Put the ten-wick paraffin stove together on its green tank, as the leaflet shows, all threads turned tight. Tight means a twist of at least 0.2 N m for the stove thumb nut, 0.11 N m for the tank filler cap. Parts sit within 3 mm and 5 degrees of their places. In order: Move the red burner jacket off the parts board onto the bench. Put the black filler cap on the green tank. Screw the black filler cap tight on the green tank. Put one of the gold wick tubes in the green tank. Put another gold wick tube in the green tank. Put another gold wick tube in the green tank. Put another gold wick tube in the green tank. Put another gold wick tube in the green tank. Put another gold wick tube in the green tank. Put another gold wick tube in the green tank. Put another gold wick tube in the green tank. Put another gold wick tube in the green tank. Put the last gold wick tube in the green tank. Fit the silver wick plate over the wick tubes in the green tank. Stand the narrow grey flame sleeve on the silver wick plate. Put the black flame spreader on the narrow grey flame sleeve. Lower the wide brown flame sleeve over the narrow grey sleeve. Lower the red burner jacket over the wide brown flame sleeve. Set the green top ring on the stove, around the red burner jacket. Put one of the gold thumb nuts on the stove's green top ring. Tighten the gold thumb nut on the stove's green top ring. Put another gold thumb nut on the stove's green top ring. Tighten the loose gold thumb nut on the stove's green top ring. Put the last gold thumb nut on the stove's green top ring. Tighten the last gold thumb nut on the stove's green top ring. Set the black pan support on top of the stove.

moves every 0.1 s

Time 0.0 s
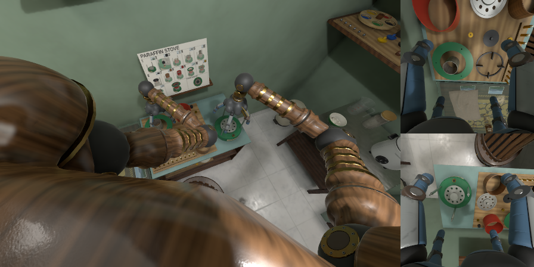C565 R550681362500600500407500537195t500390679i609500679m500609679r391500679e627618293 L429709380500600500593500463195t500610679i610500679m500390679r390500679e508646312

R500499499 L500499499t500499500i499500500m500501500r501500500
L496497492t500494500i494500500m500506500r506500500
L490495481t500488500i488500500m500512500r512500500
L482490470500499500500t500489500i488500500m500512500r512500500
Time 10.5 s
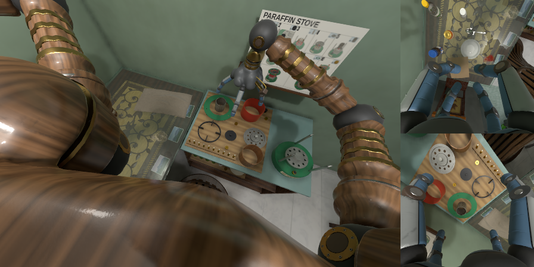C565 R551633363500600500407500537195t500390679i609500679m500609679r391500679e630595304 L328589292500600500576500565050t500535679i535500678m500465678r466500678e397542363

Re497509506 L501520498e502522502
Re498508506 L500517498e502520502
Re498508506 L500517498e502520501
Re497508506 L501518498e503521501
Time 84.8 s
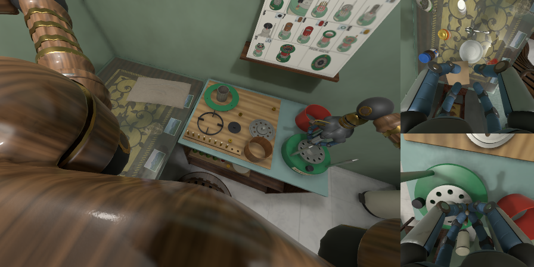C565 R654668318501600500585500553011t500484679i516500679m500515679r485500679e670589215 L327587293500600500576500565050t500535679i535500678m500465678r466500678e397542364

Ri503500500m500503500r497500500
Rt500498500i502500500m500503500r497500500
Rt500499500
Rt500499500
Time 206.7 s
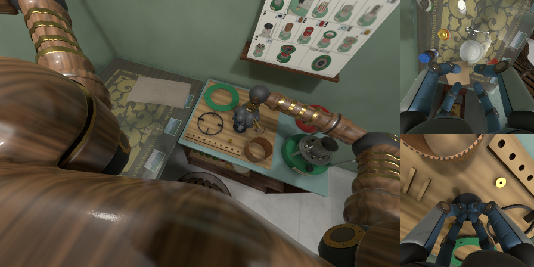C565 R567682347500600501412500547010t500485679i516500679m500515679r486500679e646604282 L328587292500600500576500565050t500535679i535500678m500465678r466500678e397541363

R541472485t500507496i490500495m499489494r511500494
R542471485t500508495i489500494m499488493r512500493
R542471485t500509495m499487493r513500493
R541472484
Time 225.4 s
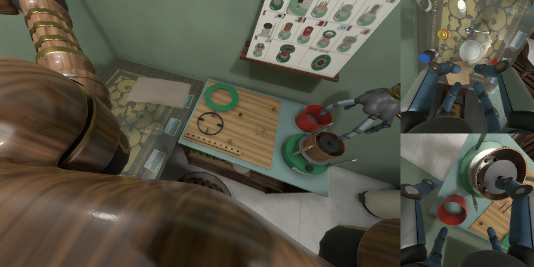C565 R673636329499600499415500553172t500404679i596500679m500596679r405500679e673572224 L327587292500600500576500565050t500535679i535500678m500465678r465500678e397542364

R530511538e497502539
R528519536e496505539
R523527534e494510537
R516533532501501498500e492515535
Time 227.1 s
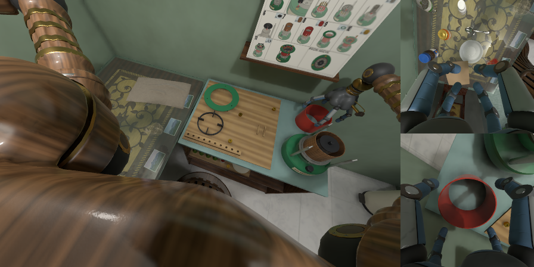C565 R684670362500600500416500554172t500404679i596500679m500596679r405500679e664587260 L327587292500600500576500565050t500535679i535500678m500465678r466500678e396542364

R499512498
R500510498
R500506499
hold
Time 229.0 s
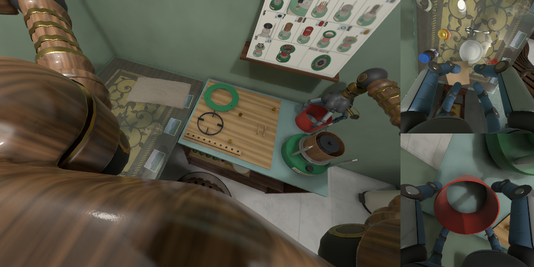C565 R683675362500600501416500554152t500412679i585499679m500584679r414500679e663590259 L327587292500600500576500565050t500535679i535500678m500465678r465500678e396542364

Rt500513500i483501500m500483500r519500500
R500492497t500514501i480501500m500480500r521500500
R500479495m500480500
R501465491i480500500e507483492
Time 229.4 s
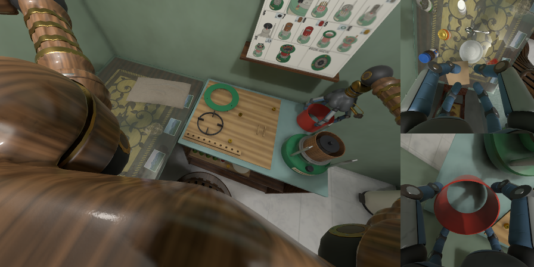C565 R683671361500600501416500554149t500414679i584500679m500583679r416500679e664588258 L327587292500600500576500565050t500535679i535500678m500465678r465500678e396542363

R501454485e510477487
R501449481e510476484
R501448481e509474485
R501448481
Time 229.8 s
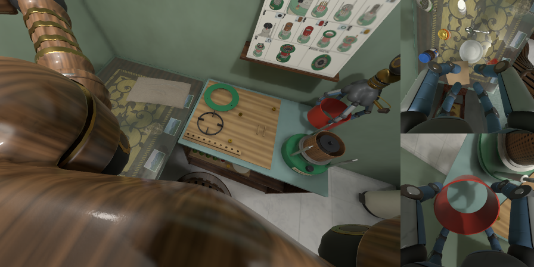C565 R684647353501600501416500554149t500414679i584499679m500583679r416500679e669577250 L327587292500600500576500565050t500535679i535500678m500465678r465500678e396541364

R501448481
R501448481e505474489
R501449481e504473489
R500448481e503474488
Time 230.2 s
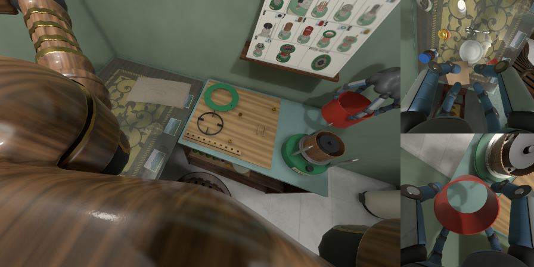C565 R684628346501600501416500554149t500414679i584499679m500583679r416500679e671566242 L327587292500600500576500565050t500535679i535500678m500465678r465500678e396542364

R500449480e502475489 Le503501502
R495461474e502482482
R485482463e503495470 Le502502501
R476490459e503498464
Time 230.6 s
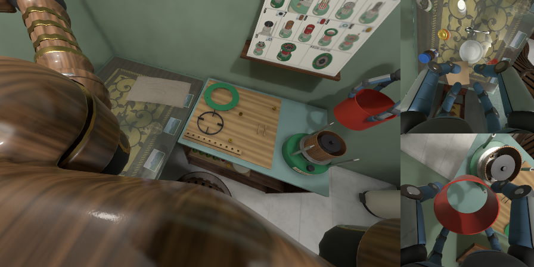C565 R681611334501600501416500554149t500414679i584499679m500583679r416500679e673558230 L327586292500600500576500565050t500535679i535500678m500465678r465500678e397541363

R469482464e501483469
R464486466e499477471
R464498465e498487471
R466511462e498503469
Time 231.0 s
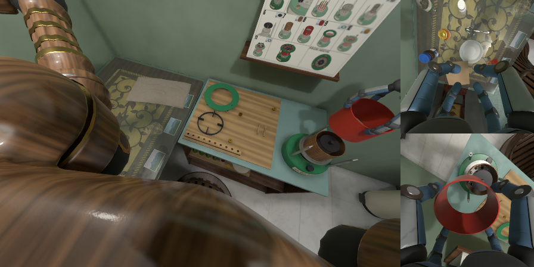C565 R665609317502600501416501555149t500414679i584499679m500583679r416500679e673551215 L327586292500600500576500565050t500535679i535500678m500465678r465500678e397541364

R468517460e498513467
R474522466e498516473
R482528476e498516483
R490531488
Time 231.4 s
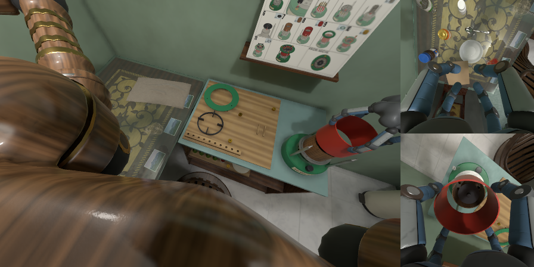C565 R655619306501600501416500554149t500414679i584499679m500583679r416500679e672559203 L327587293500600500576500565050t500535679i535500678m500465678r465500678e397542364

R496533495
R499533499
R500533499
R499531498e499517502
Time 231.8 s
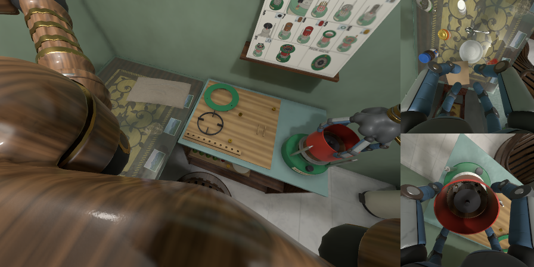C565 R654636305500600500416500554149t500414679i584499679m500583679r416500679e671568201 L327587293500600500576500565050t500535679i535500678m500465678r465500678e397542364

R499526498i480501500r520501500e499513502
R500517499e500507501
R500507499e500503501
hold
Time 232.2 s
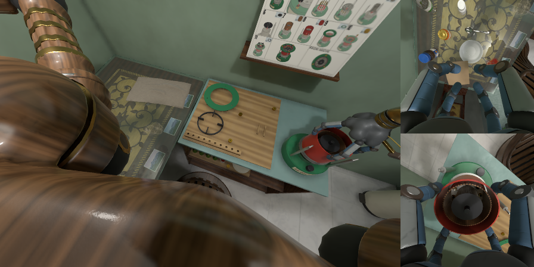C565 R654642305500600500416500554149t500414679i584500679m500583679r416500679e671571201 L327586293500600500576500565050t500535679i535500678m500465678r465500678e397541364

hold
hold
hold
R500503499
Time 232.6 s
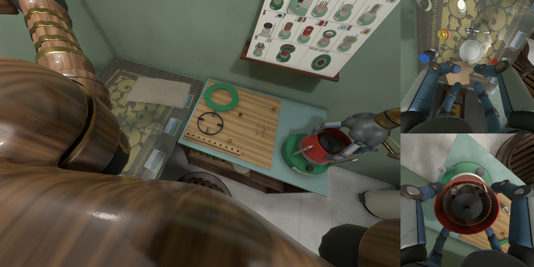C565 R654642305500600501416500554149t500414679i584500679m500583679r416500679e671572201 L327587293500600500576500565050t500535679i535500678m500465678r465500678e397542364

R501506499500500499500
R501507499
R500505499
R499503499
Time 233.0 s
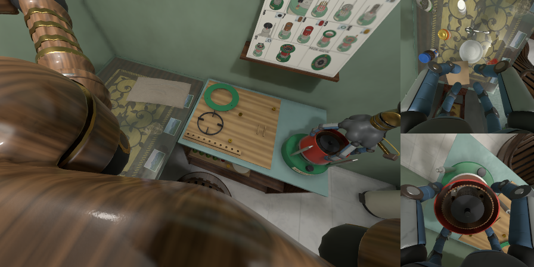C565 R654645305501600500416501554149t500414679i584500679m500583679r416500679e671573201 L327587293500600500576500565050t500535679i535500678m500465678r465500678e397542364

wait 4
Rt500506500i490501500m500490500r510501500
Rt500499500i500500501m500500501r500500501
Ri501500500m500501500r499500500
Rt500499500i501500500m500501500r499500500
R500500499t500498500i502500500m500502500r498500500
Rt500497500i503500500m500502500r498500500
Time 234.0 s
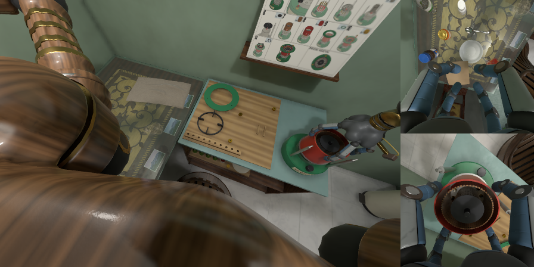C565 R654646305501600500416501554154t500412679i587500679m500585679r413500679e671573201 L327587293500600500576500565050t500535679i535500678m500465678r465500678e397542364

Rt500493500i508500500m500509500r492500500
Ri506500500r493500500
Rt500497500r495500500
hold
hold
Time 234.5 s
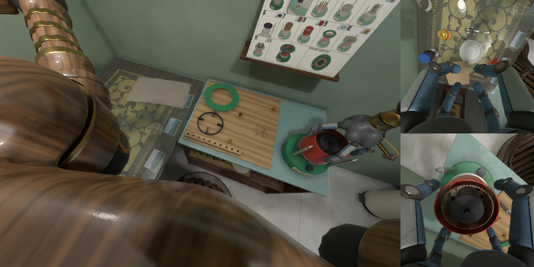C565 R654646305501600500416501554168t500406679i593500679m500594679r406500679e671573202 L327587293500600500576500565050t500535679i535500678m500465678r465500678e397542364

hold
R500496499
R500490499
R500487499
R500488499
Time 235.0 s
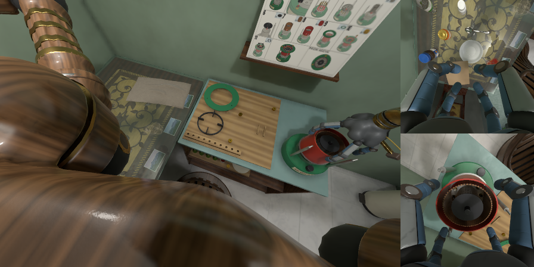C565 R654642305501600501416501554168t500406679i593500679m500594679r406500679e671572201 L327587293500600500576500565050t500535679i535500678m500465678r465500678e397542364

R500491499
hold
hold
hold
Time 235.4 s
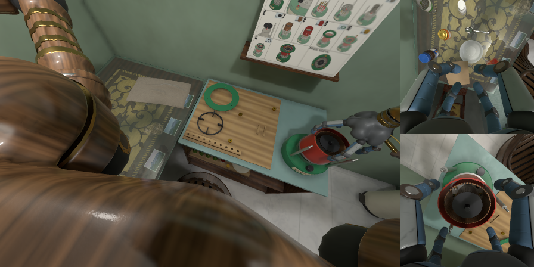C565 R654640305501600501416501554168t500406679i593500679m500594679r406500679e671571202 L327587293500600500576500565050t500535679i535500678m500465678r465500678e397542364

Re501491501
Re501482503
Re502476503
Re501475504
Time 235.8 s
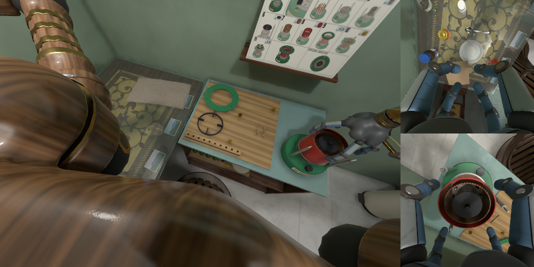C565 R654642305501600500416501554168t500406679i593500679m500594679r406500679e672565202 L327588293500600500576500565050t500535679i535500678m500465678r465500678e397543364

Re501483503
hold
hold
hold
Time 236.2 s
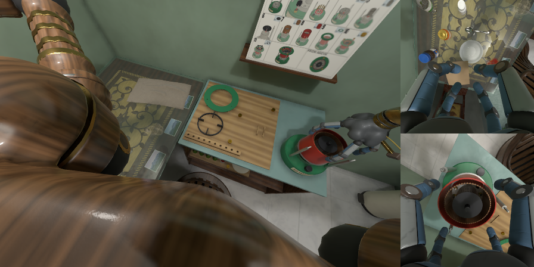C565 R654643305501600500416501554168t500406679i593500679m500594679r406500679e672562202 L327589293500600500576500565050t500535679i535500678m500465678r465500678e397543364

hold
hold
R492491505501503501500t500502500m500499500 L506502511500504499500e519490506
R483483513503507503500t500508500i494500500m500494500r506500500 L513505524499508499500e534487512
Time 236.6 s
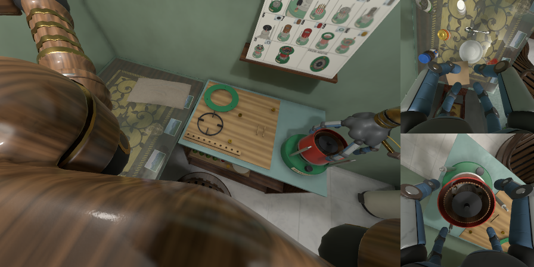C565 R653640306500600501417500556168t500406679i593500679m500594679r406500679e672561203 L328588295501600500578499563050t500535679i535500678m500465678r465500678e400540365

R475478521504511504500t500512500i489500500m500488500r511500500 L520506537498512498500e542499518
R468477528504513505500t500510500i489500500m500488500r511500500 L524507544497514498500e549496518
R462485531504512505500t500506500i489500500m500488500r511500500 L524510547498515497500e555489516
R461496533504510505500t500503500i489500500m500488500r511500500 L525509546498515497500e550494512
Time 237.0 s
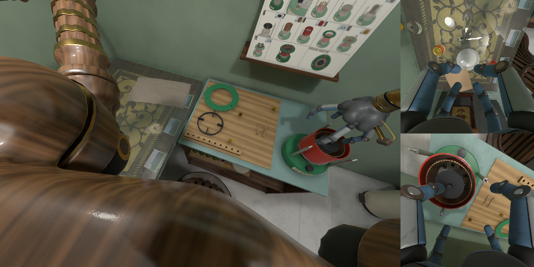C565 R639631318495600507429491570143t500418679i581500679m500581679r418500679e673559213 L338591313503600496589499546050t500535679i535500678m500465678r465500678e420536372

R463510532503506504500t500504500i489500500m500488500r512500500 L526508545498515497500e549505512
R466521531501503502500t500506500i488500500m500488500r512500500 L528509544499515496500e546508510
R467527530501502501500t500508500i488500500m500488500r512500500 L529509543499515496500e544508507
R467528530502503502500t500509500i488500500m500488500r512500500 L530508542499515496500e545507505
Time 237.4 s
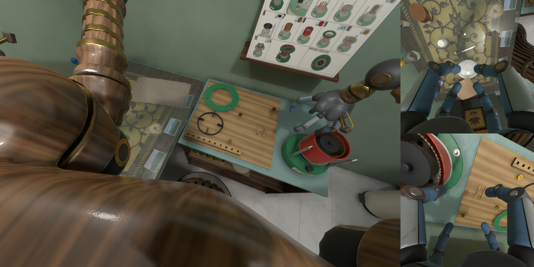C565 R623639332492599509434488574122t500425679i567500679m500566679r432500679e673565231 L351595332507599492597496524050t500535679i535500678m500465678r465500678e440539376

R467528530503505503500t500509500i488500500m500488500r512500500 L533508541499514496500e546507503
R467527529503507503500t500511500i488500500m500488500r512500500 L535508539500514496500e545507501
R466526529504510505500t500512500i487500500m500488500r512500500 L537508537500514496500e543504498
R466525530504513506500t500512500i487500500m500488500r513500500 L539508535500514496500e544504496
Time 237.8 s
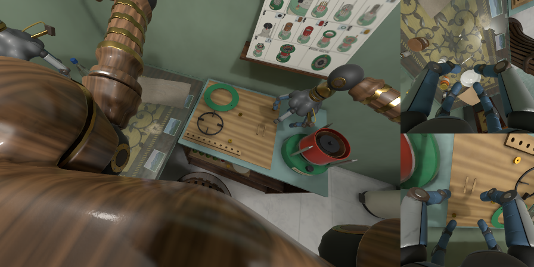C565 R608651346488598514444482581094t500438679i553500679m500552679r447500679e670575246 L366599350510599488600491503050t500535679i535500678m500465678r465500678e460541376

R466525530504514507500t500513500i487500500m500488500r513500500 L540507533500514495500e544491492
R466525530504515508500t500513500i487500500m500488500r513500500 L541507532500514495500e543481488
R465525530504515509500t500513500i494500500m500494500r507500500 L543506530500513496500e543487487
R465525530504515509500t500513500i494500500m500494500r506500500 L545506528500513496500e541498488
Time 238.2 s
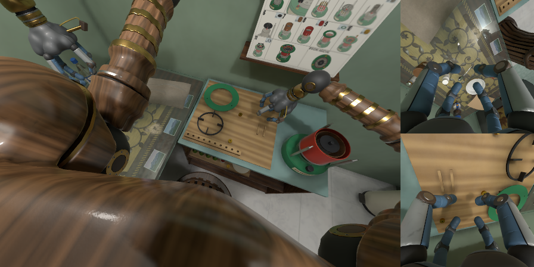C565 R595661358481596520463474589067t500453679i539500679m500539679r460500679e664589258 L382602363513598485598485484050t500535679i535500678m500465678r465500678e479536372

R466525531504515509500t500502499i496500499m500496499r504500499 L546506527500513495500e538502488
R466525531504515509500t500504498i489500497m500489497r511500497 L546507525500513495500e536502487
R466525530503514509500t500505500i499500500m500499500r502500500 L547507522500513495500e535503486
R466524530503514510500t500506499i495500498m500496498r505500498 L549506520500512495500e535501484
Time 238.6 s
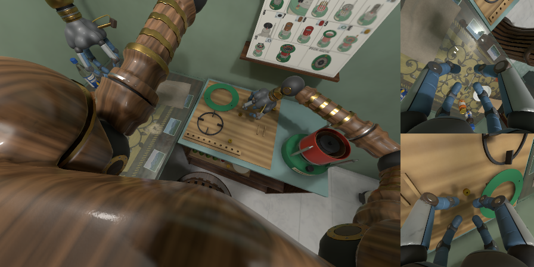C565 R577673374473592529490467594049t500462678i531500678m500531678r469500678e654604267 L406606376516597481590478463050t500535679i535500678m500465678r465500678e495537366

R465522531503513510500t500509497i490500496m500491496r509500496 L550506518500512495500e533500483
R467520529503511508500t500499501i502500501m500502501r498500501 L550506516501512495500e532500482
R475517522502508505500t500499501i506500502r494500502 L551506514501512494500e531500481
R484513514502505503500t500497502 L551506512501512494500e528499481
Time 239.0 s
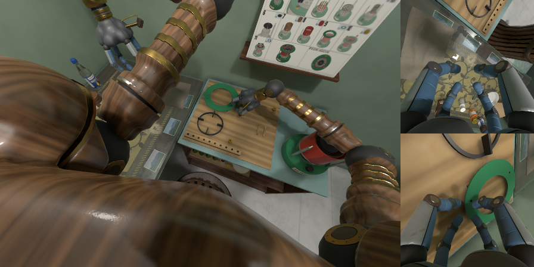C565 R564682386468588535508466594043t500467678i529500677m500529677r471500677e644615275 L425608383518596479582473449050t500535679i535500678m500465678r465500678e510537357

R493507506 L551505510501512495500e526486477
R499502501 L553505507501512495500e523478475
Rm500501500 L554504505501511494500e522485476
L553504504501511495500e522495478
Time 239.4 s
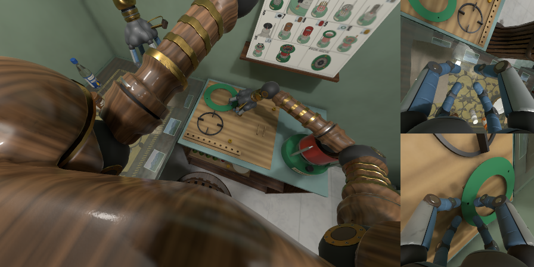C565 R561685389467587537512465593049t500465679i534500679m500534679r465500679e642617276 L449611387521595476568468435050t500535679i535500678m500465678r465500678e521530346

R500499499500500500500 L552505504501511495500e522499478
L553505503501511494500e520500479
L553505503501511494500e518500480
L552505503501511494500e517501481
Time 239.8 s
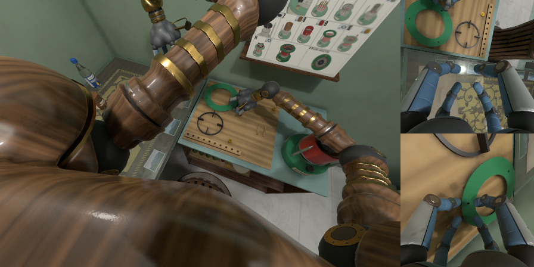C565 R561685389467587537512465593050t500465679i535500679m500534679r465500679e642617276 L476614389524593472552464422050t500535679i535500678m500465678r465500678e531529335

L552505502501511494500e515500482
L551507503501510494500e512501485
L542515510501509495500e506508496
L531525518501508495500
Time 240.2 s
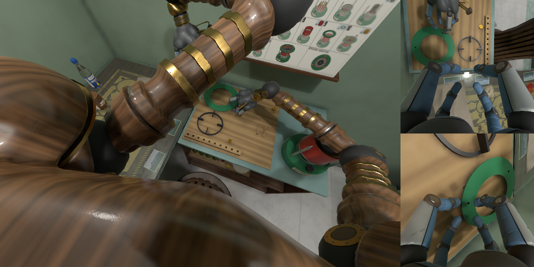C565 R561685389467587537512465593050t500465679i535500679m500534679r465500679e642617276 L498618392526592469536461415050t500535679i535500678m500465678r465500678e536530329

L520535525502508494500
L512541529502509494500
R499499500 L509544530502509494500e484530529
L508544530502509494500e481529529
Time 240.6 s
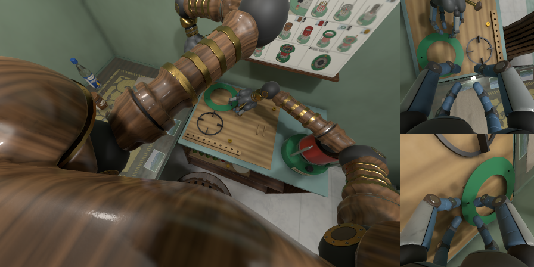C565 R561685389467587537512465593050t500465679i535500679m500534679r465500679e642617275 L506635403528590466520460411050t500535679i535500678m500465678r465500678e533542338

L508543530503509494500e480532528
L508544530503509494500e477536529
L509544530503508494500e474536529
L508544531503508494500e472537527
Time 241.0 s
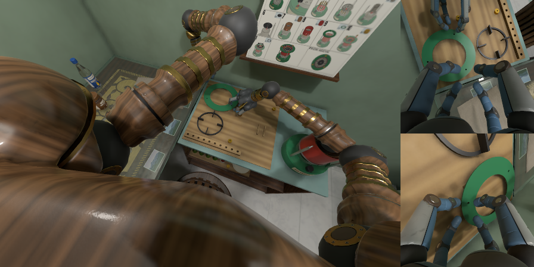C565 R561684389467587537512465593050t500465679i535500679m500534679r465500679e642617275 L511652415530588464505460408050t500535679i535500678m500465678r465500678e524556350

L508544531503508494500e467538526
L507544530503507494500e464544524
L507540528503505496500
L506537525503503497500
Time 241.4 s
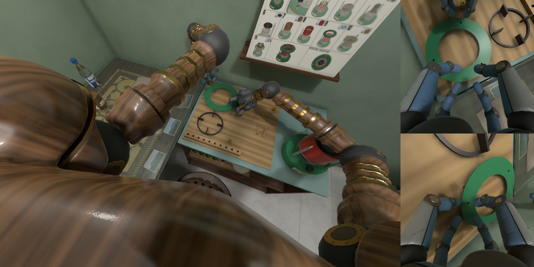C566 R561684388467587537512465593050t500465679i535500679m500534679r465500679e642617275 L516672429532587461490462408050t500535679i535500678m500465678r465500678e509573360

L505532520502502497500
L503527514
L501518508502499499500
L499507503
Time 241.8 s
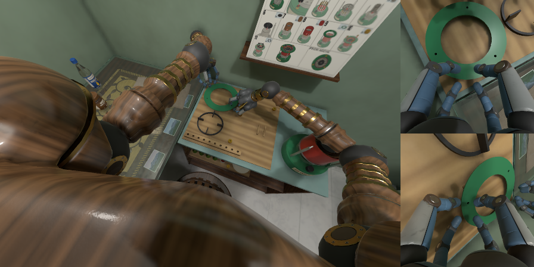C566 R561684388467587537512465593050t500465679i535500679m500534679r465500679e642617275 L519684436532586461487463408050t500535679i535500678m500465678r465500678e496585365

L498500500
hold
hold
hold
hold
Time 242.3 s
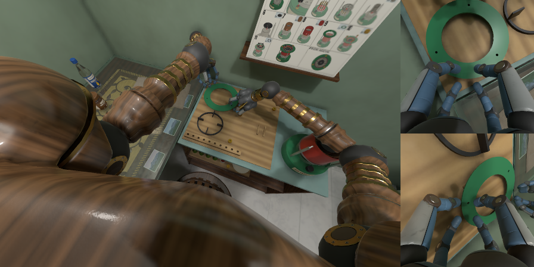C566 R561684388467587537512465593050t500465679i535500679m500534679r465500679e642617275 L519685437533587462488464407050t500535679i535500678m500465678r465500678e496585365

hold
R499499499 L497499498
hold
L497498497
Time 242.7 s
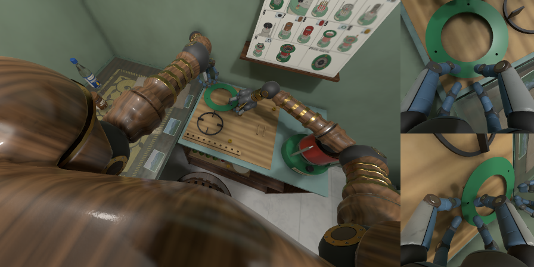C566 R561684388467587537512465593050t500465679i535500679m500534679r465500679e642617275 L518685437533587462488465407050t500535679i535500678m500465678r465500678e496585365

R499499499
hold
hold
R498507500 L500507498
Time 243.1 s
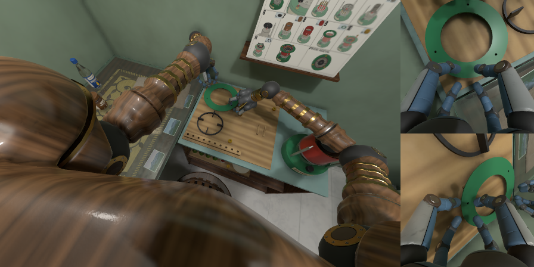C566 R561685389467587537512465593050t500465679i535500679m500534679r465500679e642617275 L518685437533587462488465407050t500535679i535500678m500465678r465500678e496585365

R497514502 L502513497
R495511505500501501500 L504510494
R493504507 L505503492
R492500506 L506499490
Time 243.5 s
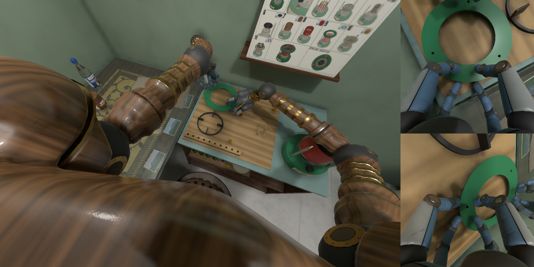C566 R559689391467587537513465593050t500465679i535500679m500534679r465500679e639619277 L520689434533587462488464407050t500535679i535500678m500465679r465500679e497587364

R493499506 L506498490e505498498
R495499504 L504499493
R496497502r502502500 L504498495r502503500
R497490499i499500500m500499500r502502500 L504492493m503504499r503504499
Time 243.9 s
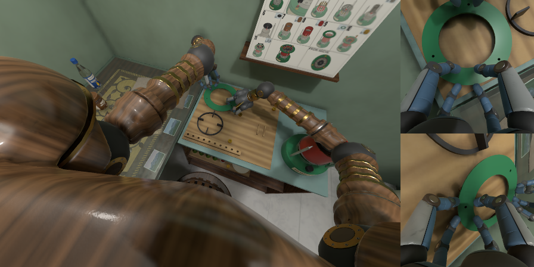C566 R558689392467587537513466593053t500462680i535500679m500534679r463498679e638619279 L521688433533587463488465407054t500535679i535500678m497462679r462496679e500585363

R500481494t500506498i495500498m500495498r506502498 L506482488m504505499r504505499
R507474482t500508497i493500497m500493497r509503497e515491488 L512475477m505506499r506506499
R513471472 L518471466r506507499
R517469468r507503497 L523470461m506507498r507508498e540473475
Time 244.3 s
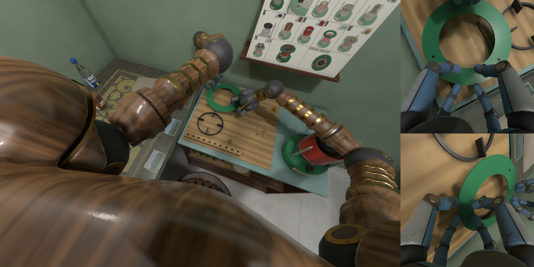C566 R563678383467587537513465593045t500463679i528500676m500528676r465498679e644616272 L525678424533587464488466407054t500535679i535500678m497462680r461496680e515576355

R518469467501499501500t500506498 L525469462m507508498r508508498
R518470468 L525470463r509509497
R517471468e519488472 L524472462m507508497
R515472466e519487470 L523473460m507508497r509509497
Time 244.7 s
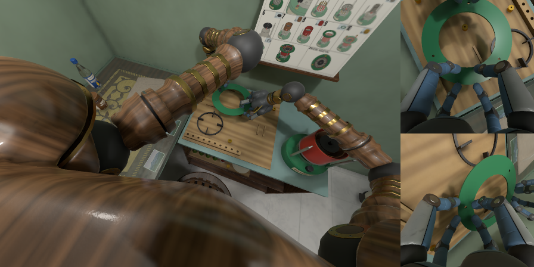C565 R572666368467587537512465593045t500463679i528500676m500528676r465498678e654611258 L534665409533588465489466406052t500535679i535500678m498464679r463498680e531563342

R515474464 L523474458
R514476463 L522476456m507508497r510508497e523478469
R515476462 L522477455m507508497
R515477463 L524478456r510508496
